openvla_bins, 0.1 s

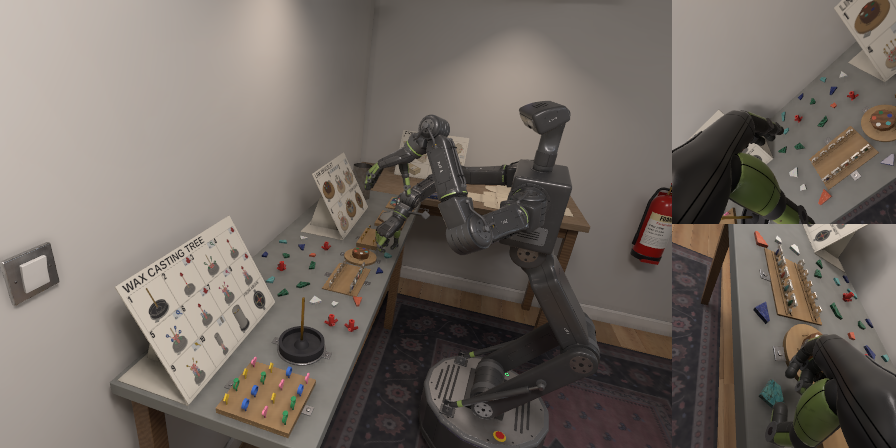R 200 107 1578, -7 91 40, -79 20 -59, 18, tips 16 24 106, 17 70 108, 6 43 74, -10 40 66, -21 39 60. L 158 -104 1207, -8 91 40, 90 24 -36, 96, tips 15 12 123, 21 -106 124, 4 -106 125, -13 -107 122, -28 -104 102. Base. Camera 736, 7 -91 -40

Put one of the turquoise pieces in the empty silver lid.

128 128 128 128 127 127 46 128 128 128 128 128 128 128 128 128 128 128 128 128 128 128 128 128 128 128 128 128 255 128 128 128 128 128 128 128 128 128 128 128 128 128 128 128 128 128 128
